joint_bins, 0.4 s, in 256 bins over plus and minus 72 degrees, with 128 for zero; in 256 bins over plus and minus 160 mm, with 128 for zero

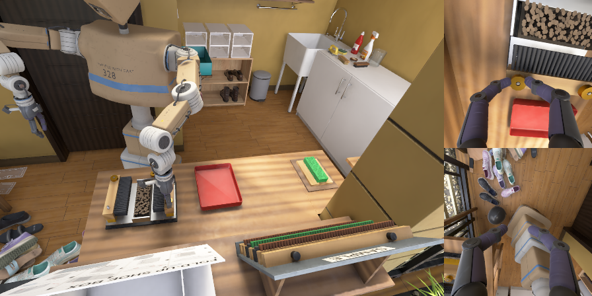R joints 113 44 -118 120 -72 8 -45, 342 -299 985, 0 0 -100, -88 -47 0, 36, tips 0 -26 146, 0 26 147. L joints 90 23 -110 45 -75 13 146, 504 343 918, 0 0 -100, -84 -54 0, 22, tips 0 19 145, 0 -19 146. Torso joints 562. Base. Camera 984 591 1689, -73 -9 -68, -19 98 8

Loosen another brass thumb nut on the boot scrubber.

128 128 128 128 128 128 128 73 128 128 128 128 128 128 132 128 116 133 136 137 75 56 128 134 130 128 119 131 128 128 128 128
